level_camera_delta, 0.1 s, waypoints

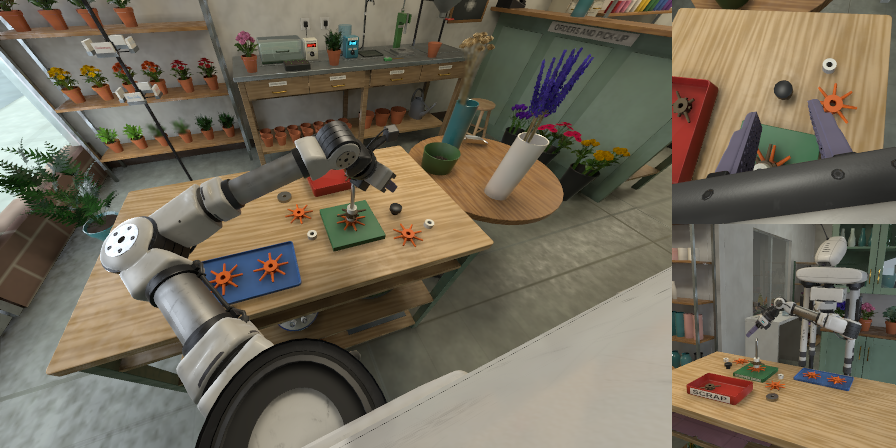R 125 364 469, 55 71 45, 64 0 -77, 48. Base. Camera 559, 0 75 66, 100 0 0

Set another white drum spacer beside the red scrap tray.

R440482516499500501500 B500500500
